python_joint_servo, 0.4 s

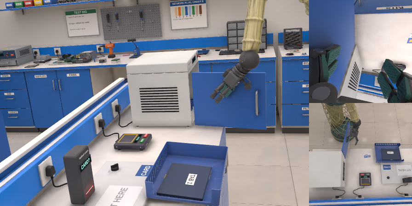R joints 139 6 2 122 85 42 -29, 677 -372 192, 25 -60 -76, 91 41 -2, 89. Torso joints 702. Camera 1772 966 690, -47 -84 -28, -86 51 -9
arm.servo_j([2.417, 0.106, 0.043, 2.121, 1.476, 0.739, -0.510])
arm.gripper.move(0.089)
torso.move(0.702)

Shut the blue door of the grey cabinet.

arm.servo_j([2.480, 0.162, -0.043, 2.294, 1.231, 0.726, -0.350])
arm.gripper.move(0.090)
